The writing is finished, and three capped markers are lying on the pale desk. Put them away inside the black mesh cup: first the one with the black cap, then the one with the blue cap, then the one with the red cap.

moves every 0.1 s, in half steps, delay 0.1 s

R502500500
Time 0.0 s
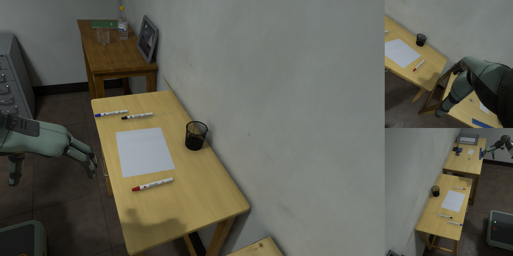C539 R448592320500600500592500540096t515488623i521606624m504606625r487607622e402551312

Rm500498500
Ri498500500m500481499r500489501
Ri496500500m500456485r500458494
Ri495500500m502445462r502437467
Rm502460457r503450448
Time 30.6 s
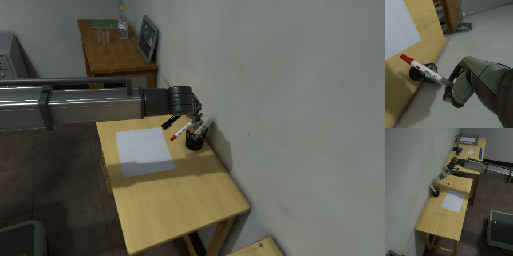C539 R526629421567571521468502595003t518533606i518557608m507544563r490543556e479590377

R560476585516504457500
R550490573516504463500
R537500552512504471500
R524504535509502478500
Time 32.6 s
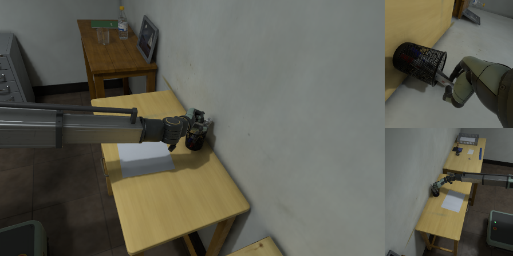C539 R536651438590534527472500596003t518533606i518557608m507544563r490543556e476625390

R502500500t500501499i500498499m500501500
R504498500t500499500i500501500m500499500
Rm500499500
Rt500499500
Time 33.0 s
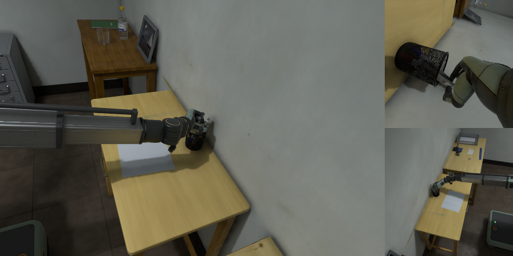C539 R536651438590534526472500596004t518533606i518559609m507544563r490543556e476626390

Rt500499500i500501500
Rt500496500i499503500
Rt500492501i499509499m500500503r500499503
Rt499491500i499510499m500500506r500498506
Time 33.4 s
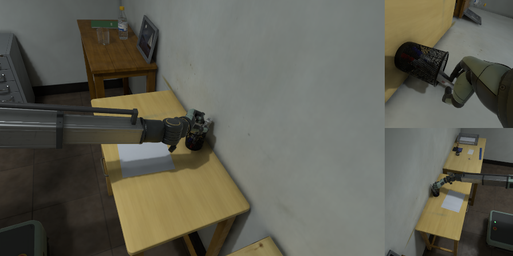C539 R536651438590534526472500596008t518530607i518561609m507544563r490543556e476626391

R496496498t499495499m500500506r500498506
R484490495t500500499i500503500m500500506r500499505
R466478490t500499500i500502500m500500505r500499504
R443462483t499496500i499505500m500500504
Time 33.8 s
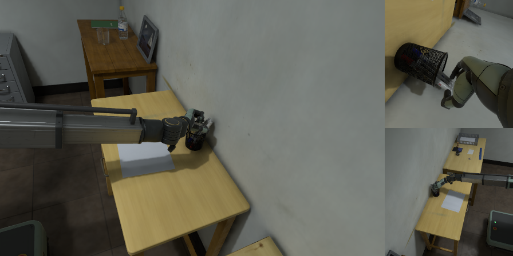C539 R535651438590534526472500596018t517524606i517570608m507544571r490540564e475625390

R423442476t498492501i499508500
R409426471t498490505i498510505
R409416471t499489510i499509509
R419418474t500489514i499511514
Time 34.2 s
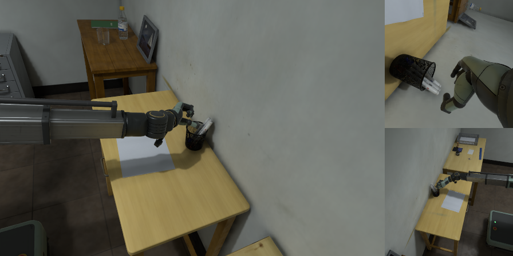C539 R522641434590534526472500596033t515514610i515580611m507544574r490540565e464618387

R433428480t500490512i500507512
R453446486t501490507i500507507
R470464490t501490503i500508503r500500501
R486482495t502491501i500512500
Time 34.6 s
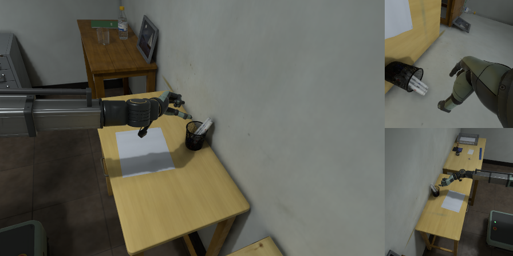C539 R510629430590534526472500596053t515500624i515592625m507544574r490540566e451606383

R496492498t501491499i501512498
Rt499492498
Rt498495499
hold
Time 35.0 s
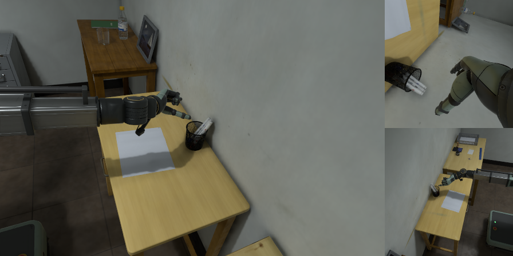C539 R509627430590534526472500596069t516489623i516603625m507544574r490540566e449604382

hold
hold
hold
hold
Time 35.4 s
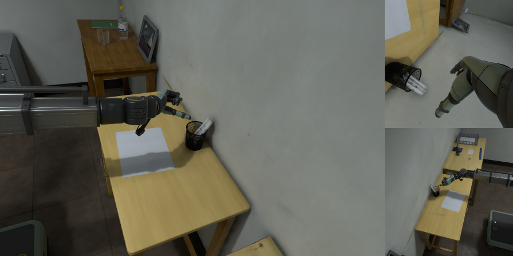C539 R509627430590534526472500596071t515488623i516603625m507544574r490540566e449604382

hold
hold
hold
hold
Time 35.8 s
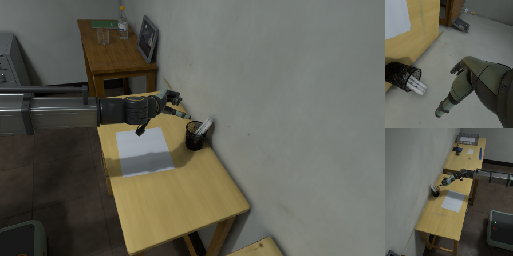C539 R509627430590534526472500596071t515488623i516603625m507544574r490540566e449604382

done
